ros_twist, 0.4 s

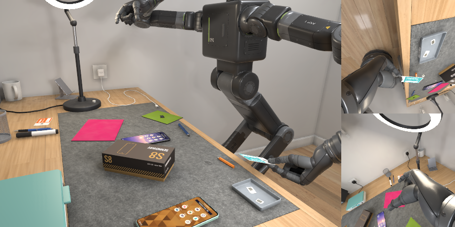R 478 -50 399, 44 68 -58, 77 -62 -15, 52, tips 15 -1 126, 15 89 125, 6 44 74, -10 40 66, -21 39 60. L 266 575 30, 50 -86 -9, 4 -8 100, 0, tips 14 -43 124, 17 -52 125, 6 -44 65, -10 -42 57, -22 -41 52. Camera 766 1015 377, -39 -86 -32, -91 41 1

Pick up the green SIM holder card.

right_twist: {linear: {x: 0.013, y: 0.022, z: -0.070}, angular: {x: 0.29, y: 0.21, z: -0.08}}
right_gripper: {position: 0.032}
right_thumb: {thumb_x: 0.000, thumb_y: 0.022, thumb_z: -0.001}
right_index: {index_x: 0.000, index_y: -0.043, index_z: 0.000}
right_middle: {middle_x: 0.000, middle_y: 0.000, middle_z: 0.000}
right_ring: {ring_x: 0.000, ring_y: 0.000, ring_z: 0.000}
right_little: {little_x: 0.000, little_y: 0.000, little_z: 0.000}
left_twist: {linear: {x: 0.022, y: -0.080, z: 0.093}, angular: {x: -0.02, y: 0.01, z: 0.00}}
left_gripper: {position: 0.001}
left_thumb: {thumb_x: 0.000, thumb_y: 0.000, thumb_z: 0.000}
left_index: {index_x: -0.001, index_y: 0.002, index_z: -0.003}
left_middle: {middle_x: 0.000, middle_y: 0.000, middle_z: 0.000}
left_ring: {ring_x: 0.000, ring_y: 0.000, ring_z: 0.000}
left_little: {little_x: -0.001, little_y: 0.000, little_z: -0.003}
